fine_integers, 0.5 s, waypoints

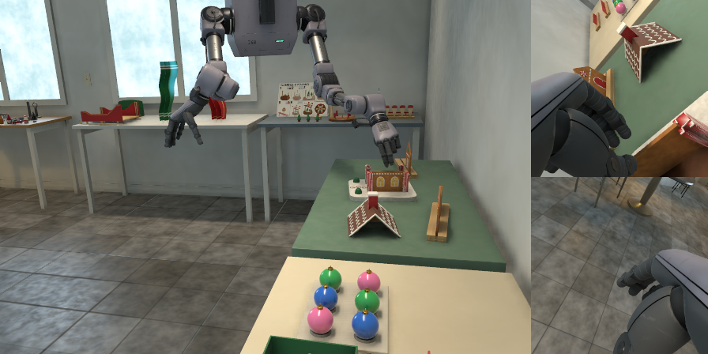R 571 -423 1040, 17 -1 -99, -57 -82 -9, 96, tips 15 -12 123, 26 105 124, 5 106 125, -16 106 122, -40 102 103. L 673 253 927, 17 22 -96, -93 36 -8, 17, tips 14 -30 124, 22 -63 126, 5 -62 125, -12 -42 60, -27 -38 56. Base. Camera 2006 -517 1299, -94 23 -26, 26 97 -5
57131,-42268,104010,-29461,9409,-2597,9600,1500,-1205,12306,2592,10542,12444,500,10633,12532,-1610,10618,12174,-3972,10202,10319,67286,25273,92672,-16369,23600,1211,1716,1450,-3019,12422,2185,-6284,12577,500,-6186,12499,-1157,-4168,6037,-2713,-3768,5566,0,0,0

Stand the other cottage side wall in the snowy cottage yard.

57112,-42274,104002,-29465,9409,-2599,9600,1499,-1201,12307,2592,10539,12445,500,10631,12533,-1610,10615,12175,-3972,10200,10320,66145,25554,93765,-19916,22142,561,1639,1454,-3121,12412,2175,-6281,12471,500,-6216,12500,-1157,-4068,6537,-2713,-3768,5866,2,12,0
